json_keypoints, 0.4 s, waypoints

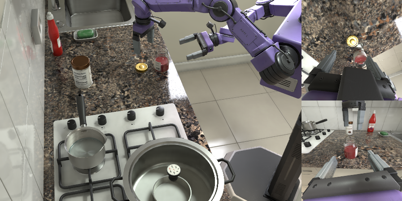R 511 96 88, 67 71 -23, 74 -64 19, 94. L 649 240 141, 0 0 -100, -2 -100 0, 94. Camera -85 1321 1048, 39 -61 -69, -84 -54 0
{"right": {"points": [431.3, 10.7, 115.6, 468.9, 132.2, 77.3, 553.8, 59.2, 98.7]}, "left": {"points": [649.9, 240.4, 260.7, 648.4, 183.3, 140.8, 650.2, 297.3, 140.7]}}

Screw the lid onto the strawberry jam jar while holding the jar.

{"right": {"points": [454.6, 27.9, 80.7, 488.3, 155.3, 63.5, 575.1, 81.3, 64.0]}, "left": {"points": [652.0, 238.8, 220.1, 651.1, 181.8, 100.1, 653.1, 295.8, 100.1]}}
